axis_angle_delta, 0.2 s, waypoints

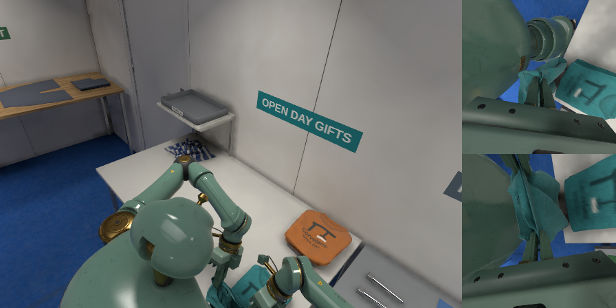R 278 -76 201, -45 27 -85, 89 7 -45, 6. L 265 47 201, -42 -17 -89, 89 8 -44, 5. Base. Camera -32 -299 997, 55 61 -56, 76 -64 5

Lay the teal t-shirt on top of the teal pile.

right position: 3.1 0.4 -0.4; rotation: 0.03 1.00 0.00 1.4; gripper: 0.8
left position: 3.1 0.4 -0.4; rotation: 0.03 1.00 0.00 1.4; gripper: 0.4
base: 0.0 0.0 0.0
